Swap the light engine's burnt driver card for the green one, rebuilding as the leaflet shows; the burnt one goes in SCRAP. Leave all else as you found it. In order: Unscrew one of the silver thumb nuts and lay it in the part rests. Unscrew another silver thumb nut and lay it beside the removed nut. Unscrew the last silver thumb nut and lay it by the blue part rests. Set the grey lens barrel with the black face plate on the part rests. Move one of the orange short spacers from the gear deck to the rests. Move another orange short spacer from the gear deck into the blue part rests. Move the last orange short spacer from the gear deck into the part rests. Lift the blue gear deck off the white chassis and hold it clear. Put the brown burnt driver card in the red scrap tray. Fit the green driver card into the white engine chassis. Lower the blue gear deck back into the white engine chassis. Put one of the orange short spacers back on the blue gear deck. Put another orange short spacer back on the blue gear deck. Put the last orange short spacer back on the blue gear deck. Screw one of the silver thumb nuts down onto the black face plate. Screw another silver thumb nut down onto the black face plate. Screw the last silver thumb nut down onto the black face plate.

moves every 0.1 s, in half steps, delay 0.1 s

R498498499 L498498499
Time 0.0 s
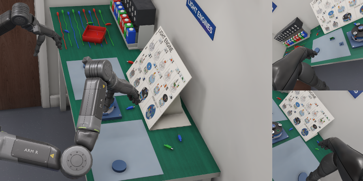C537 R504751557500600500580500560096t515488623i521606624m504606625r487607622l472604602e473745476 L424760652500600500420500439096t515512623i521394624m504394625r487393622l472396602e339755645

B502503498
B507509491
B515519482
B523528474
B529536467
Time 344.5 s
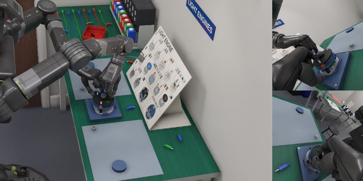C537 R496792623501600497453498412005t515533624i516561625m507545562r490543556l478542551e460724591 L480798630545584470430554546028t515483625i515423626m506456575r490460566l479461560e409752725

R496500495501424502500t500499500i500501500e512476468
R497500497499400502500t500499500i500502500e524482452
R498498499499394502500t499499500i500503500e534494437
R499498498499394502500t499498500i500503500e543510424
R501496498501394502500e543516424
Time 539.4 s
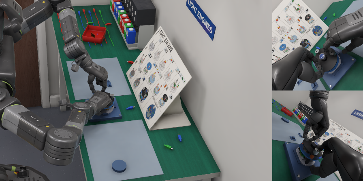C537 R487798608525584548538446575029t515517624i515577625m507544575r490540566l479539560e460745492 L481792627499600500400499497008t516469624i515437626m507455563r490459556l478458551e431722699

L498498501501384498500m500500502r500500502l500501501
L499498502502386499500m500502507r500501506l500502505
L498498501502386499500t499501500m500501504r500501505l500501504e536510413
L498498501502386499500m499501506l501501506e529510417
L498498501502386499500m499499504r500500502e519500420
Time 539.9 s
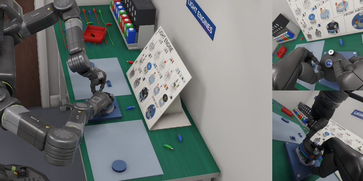C537 R487798607525584548538446575029t515517624i515577625m507544575r490540566l479539560e460745492 L481792627500600500447500415012t516472624i515434626m507456567r490460561l478460554e442720676

L498500501500394500500r500500502l501501504e519522449
Ri501495500 L499496502500432500500m500500502r500500502l500500502
L497500503500472500500m500500502r500500502e510526497
L499496502m500500502r500500502
Lm500500502r500500502
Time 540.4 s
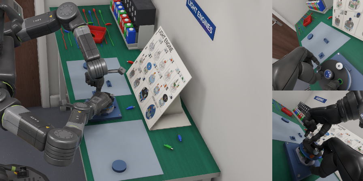C537 R487798607525584548538446575029t515517624i515577625m507544575r490540566l479539560e460745492 L481792627500600501514501401013t515472624i515434626m506456572r490460564l479461559e446724665

Ri500495500
Lt500495500i501507499m500500501
L499500502m500500501
Li501506500
Li500499500
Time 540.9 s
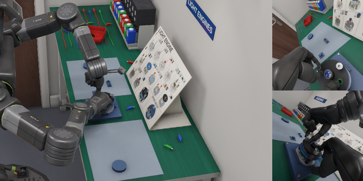C537 R487798607525584548538446575029t515517624i515577626m507544575r490540566l479539560e460745492 L481792627500600501514501401007t515469624i515438625m506456574r490460566l479461559e446725666

Lt500496499i500503499
Lt500492497i501508497m500500497r500499498l500500498
Ri501495499 L498500501500524500500t501489496i502511496r500500497l501500497e494480500
L499500502500566500500t501490497m500500497r500500497e481460516
L499498502500598500500m500500497r500500497l501499497
L497498503501610502500m500500497r500500497
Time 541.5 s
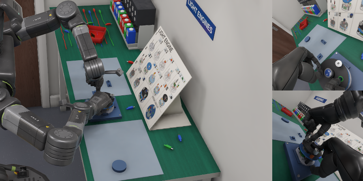C537 R487798607525584548538446575029t515517624i515576625m507544575r490540566l479539560e460745492 L481793627500600501495501400005t515467624i516440625m506456572r490460563l479461557e445721667

L498496501499612502500m500500497r500500497l500500498
L498498501498612501500t500490497m500500497r500500497l500500498
L496498501498610501500
L496498501500612500500i501510497m500500497r500499497l500499498e457506593
Ri500495500 L498498501500612500500
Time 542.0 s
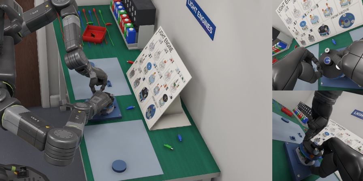C537 R487798607525584548538446575029t515517624i515577625m507544575r490540566l479539560e460745492 L481793627500600500415500447005t516468624i516440625m507456567r490460559l479460553e438718685

L498498501500612500500m500500497l500499498e450522591
L499498502498588501500
L499498502498546501500m500499498r499499499l500499499
L499498502498514501500
hold
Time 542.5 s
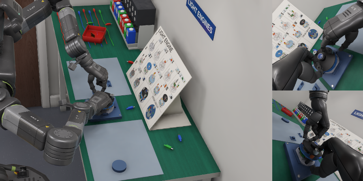C537 R487798608525584548538446575029t515517624i515576625m507544575r490540566l479539560e460745492 L481793627500600501403500522005t516467624i516439625m507456563r490459557l478459551e428722703

Lr500498499
Lt500493499i501508498r500499500
Lt500498499i500503499
L499498502500492500500t500501500i500499500r500501500
L498498501500456500500t500501500i500499500r500501500
L498498501500416500500t500502500i500498500e538478435
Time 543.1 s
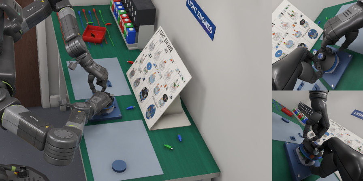C537 R486798607525584548538446575029t515517624i515577625m507544575r490540566l479539560e460745492 L481793627500600500402500519007t516468624i515438625m507455563r490458556l478458551e428722704

L498498499502394499500
L498498501502388499500e548476397
Ri501496499 L498498501502386499500i500499500m500500502r500500502l500501501
L498498501501386498500t500501500i500498500m500499504
L498498501502386499500m500501506r500501506l501502505e537514415
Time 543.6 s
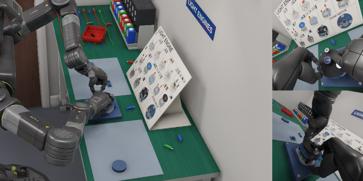C537 R487798607525584548538446575029t515517624i515577625m507544575r490540566l479539560e460745492 L481793627500600500425500434010t516470624i515436625m507455564r490459557l478459551e438718684

Ri501495500 L498498501500388500500
L498498501500388500500t500501500m500500502r500501504e522512430
L498498501500394500500m500500502r500500502l500500502e522530450
L498498501502430499500r500500502l500500502
L497502503m499500502r500500502
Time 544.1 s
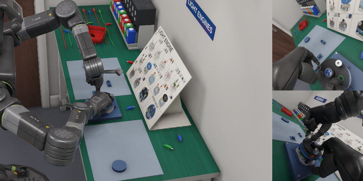C537 R487798607525584548538446575029t515517624i515577625m507544575r490540566l479539560e460745492 L481792627500600500509500400011t516471624i515434625m507456570r490460563l479460557e445722666

Lm499500502r500500502l500500502
Lm500500502r500500502
Ri500495500 Lm500500502
Lt500497500i500504500m500501503l501501501
hold
Li500504500
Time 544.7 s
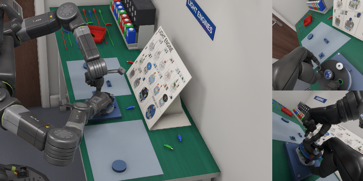C537 R487798607525584548538446575029t515517624i515577625m507544575r490540566l479539560e460745492 L481793627500600501514501401010t516471624i516435625m506456573r490460566l478461559e446724665

L498498501t499502500i500505500
hold
Lt500499500i500501499
L498500501498524501500t501494499i501505498m500500499r500500499l500499499e495486505
L498500501498564501500t501490498i502509497m500500497r500500497l500500497e484466517
